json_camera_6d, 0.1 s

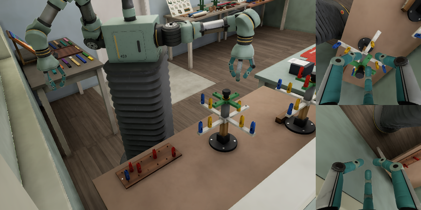R -481 -93 1077, 10 83 55, 84 23 -50, 26, tips 0 -21 146, 18 10 146, -19 10 147. L 366 -132 1026, 5 85 53, 100 -8 4, 37, tips 0 27 146, 23 -13 147, -23 -13 147. Base. Camera 829, -10 -83 -55
{"right": {"position": [-0.481, -0.093, 1.077], "rotation": [0.535, -0.511, 0.673, 0.839, 0.225, -0.495], "gripper": 0.026, "thumb": [0.000, -0.021, 0.146], "index": [0.018, 0.010, 0.146], "middle": [-0.019, 0.010, 0.147]}, "left": {"position": [0.366, -0.132, 1.026], "rotation": [-0.078, -0.522, 0.849, 0.996, -0.082, 0.041], "gripper": 0.037, "thumb": [0.000, 0.027, 0.146], "index": [0.023, -0.013, 0.147], "middle": [-0.023, -0.013, 0.147]}, "base": [0.000, 0.000, 0.000]}

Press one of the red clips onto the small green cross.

{"right": {"position": [-0.481, -0.093, 1.076], "rotation": [0.535, -0.512, 0.672, 0.839, 0.225, -0.496], "gripper": 0.026, "thumb": [0.000, -0.021, 0.146], "index": [0.018, 0.010, 0.146], "middle": [-0.019, 0.010, 0.147]}, "left": {"position": [0.324, -0.138, 1.024], "rotation": [0.174, -0.530, 0.830, 0.983, 0.045, -0.178], "gripper": 0.038, "thumb": [0.000, 0.026, 0.146], "index": [0.023, -0.014, 0.147], "middle": [-0.023, -0.014, 0.147]}, "base": [0.000, 0.000, 0.000]}
